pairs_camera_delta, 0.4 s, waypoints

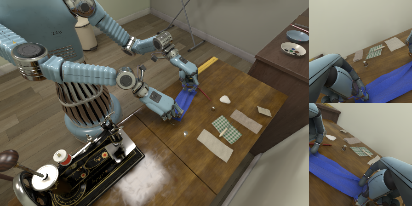R 60 38 690, 5 43 90, 90 38 -23, 30, tips 16 51 128, 16 127 127, 6 69 82, -9 63 72, -21 61 62. L 158 -70 755, -3 77 64, -85 -36 38, 0, tips 18 -77 127, 17 -100 128, 6 -69 82, -10 -63 71, -21 -61 63. Camera 592, 0 -60 -80

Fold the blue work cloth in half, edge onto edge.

R: position x=+8 y=+5 z=-2 rotation rx=+0.0 ry=+0.1 rz=+0.0 grip=+1 thumb thumb_x=-1 thumb_y=-1 thumb_z=+0 index index_x=+0 index_y=+0 index_z=+0 middle middle_x=+0 middle_y=+0 middle_z=-1 ring ring_x=+0 ring_y=+0 ring_z=-1 little little_x=+1 little_y=+0 little_z=+0 | L: position x=+0 y=+7 z=+9 rotation rx=+0.0 ry=+0.0 rz=+0.1 thumb thumb_x=-2 thumb_y=-1 thumb_z=+0 index index_x=+1 index_y=+6 index_z=+0 middle middle_x=-1 middle_y=+0 middle_z=+0 ring ring_x=+0 ring_y=+0 ring_z=+0 little little_x=+1 little_y=+0 little_z=-1
